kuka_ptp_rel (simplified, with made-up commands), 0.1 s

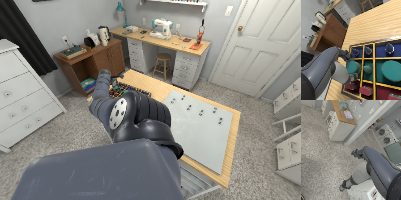R joints 103 39 -74 116 -107 98 -106, 496 -114 1293, 0 0 -100, 100 0 0, 96, tips 15 -12 123, 21 106 124, 4 106 125, -13 107 122, -28 104 102. L joints -41 40 85 46 48 -49 -9, -75 862 910, -2 -1 -100, -11 -99 1, 36, tips 15 -21 124, 24 -72 125, 6 -71 125, -10 -43 56, -22 -42 51. Torso joints 829. Base. Head 79 46. Camera 65 79 1541, 13 68 -72, 98 -19 0

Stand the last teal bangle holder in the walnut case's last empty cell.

R: PTP_REL {A1 -0.01, A2 0.06, A3 0.01, A4 0.03, A5 0.00, A6 -0.02, A7 -0.02}
L: PTP_REL {A1 -0.13, A2 -0.11, A3 0.06, A4 0.37, A5 -0.05, A6 -0.19, A7 0.20}
L: GRIP(38.9)
L: SET_thumb({thumb_x -0.5, thumb_y 1.8, thumb_z 0.0})
L: SET_index({index_x 0.1, index_y -2.2, index_z -0.1})
L: SET_middle({middle_x 0.0, middle_y -2.2, middle_z 0.0})
